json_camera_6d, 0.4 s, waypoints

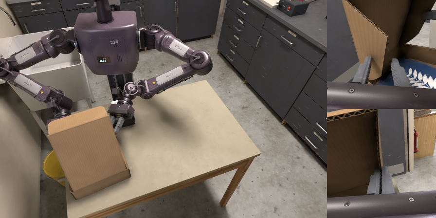R -407 143 877, 23 81 -54, -97 23 -7, 2. L -220 90 940, -31 84 -45, -85 -4 52, 37. Base. Camera 1759, 0 -67 -74
{"right": {"position": [-0.407, 0.143, 0.877], "rotation": [-0.064, -0.546, -0.836, -0.971, 0.228, -0.075], "gripper": 0.002}, "left": {"position": [-0.220, 0.090, 0.940], "rotation": [-0.420, -0.544, -0.726, -0.852, -0.039, 0.522], "gripper": 0.037}, "base": [0.000, 0.000, 0.000]}

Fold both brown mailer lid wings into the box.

{"right": {"position": [-0.407, 0.144, 0.887], "rotation": [-0.064, -0.564, -0.823, -0.962, 0.254, -0.099], "gripper": 0.000}, "left": {"position": [-0.224, 0.093, 0.949], "rotation": [-0.459, -0.556, -0.693, -0.825, -0.022, 0.564], "gripper": 0.037}, "base": [0.000, 0.000, 0.000]}
